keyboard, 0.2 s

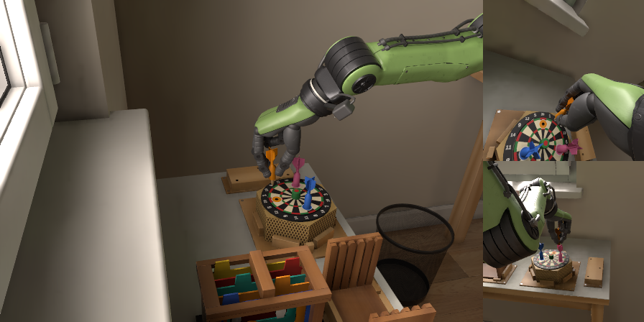R 66 426 657, 0 100 0, -97 -1 25, 1, tips 15 39 124, 24 57 126, 6 52 125, -10 44 56. Base. Camera 1295, 1 53 85, 100 -2 0

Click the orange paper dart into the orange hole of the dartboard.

> d8 f5 s11 q3 x1 middle 0 1 0
